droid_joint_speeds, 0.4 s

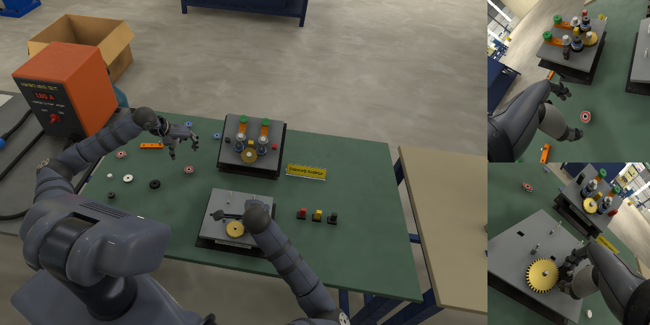R joints 49 27 -55 122 36 -92 43, 471 -30 75, 0 0 -100, 89 45 0, 26, tips 16 25 124, 24 66 126, 6 65 125, -10 43 56, -22 42 51. L joints 51 60 -37 105 68 -74 13, 563 312 133, 0 0 -100, -94 34 0, 70, tips 15 -4 125, 24 -89 125, 6 -90 125, -10 -40 66, -21 -39 60. Torso joints 670. Base. Camera 8 -259 938, 58 33 -74, 53 -85 4

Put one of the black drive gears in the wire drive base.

[0.00, 0.00, 0.00, 0.00, 0.00, 0.00, 0.00, 0.74, -0.006, -0.047, 0.013, 0.005, 0.028, 0.008, 0.001, 0.018, 0.008, 0.000, 0.000, 0.000, 0.000, 0.000, 0.000, 0.00, 0.00, 0.00, 0.00, 0.00, 0.00, 0.00, 0.33, 0.000, -0.013, 0.000, 0.000, 0.010, 0.000, 0.000, 0.010, 0.000, 0.000, 0.000, 0.000, 0.000, 0.000, 0.000, 0.000, 0.000, 0.000, 0.000]
